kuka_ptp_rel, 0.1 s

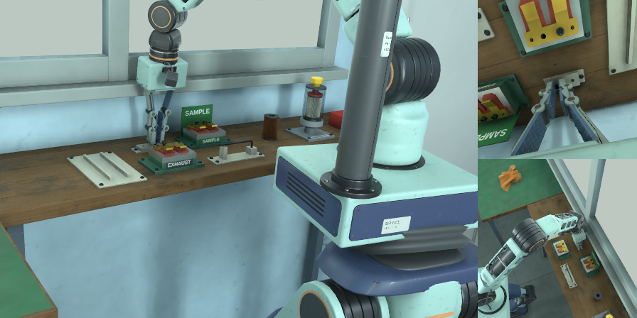R joints -14 41 20 99 -25 38 36, 512 260 37, 13 2 -99, -22 98 0, 9. Torso joints 316. Camera -705 610 454, 85 -40 -35, -39 -92 8

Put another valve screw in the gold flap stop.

PTP_REL {A1 0.49, A2 -0.88, A3 0.63, A4 0.06, A5 0.35, A6 0.84, A7 -1.06}
GRIP(0.0)
